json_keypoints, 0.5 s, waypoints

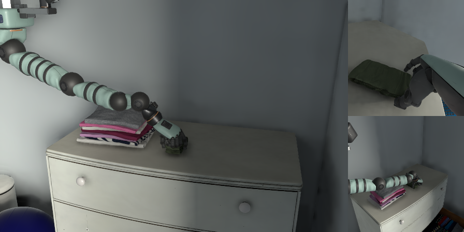R 786 -82 879, 4 24 -97, 100 -9 2, 50, tips 15 2 124, 24 90 125, 5 43 74, -11 40 66, -27 37 59. Base. Camera 1130 -1313 1447, -26 91 -32, 96 27 1
{"arm": {"points": [782.1, -111.2, 995.9, 751.8, -79.3, 878.9, 821.0, -85.3, 880.0], "thumb": [15.3, 2.2, 124.1], "index": [24.4, 90.2, 125.4], "middle": [5.0, 43.4, 74.4], "ring": [-11.3, 39.9, 66.2], "little": [-27.0, 37.5, 59.5]}, "base": [0.0, 0.0, 0.000]}

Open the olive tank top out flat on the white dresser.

{"arm": {"points": [782.8, -111.5, 996.1, 757.2, -80.1, 879.2, 817.4, -85.3, 880.2], "thumb": [15.3, 8.2, 124.0], "index": [24.4, 84.2, 125.4], "middle": [5.0, 43.4, 75.2], "ring": [-11.3, 40.1, 66.8], "little": [-27.0, 37.5, 58.8]}}
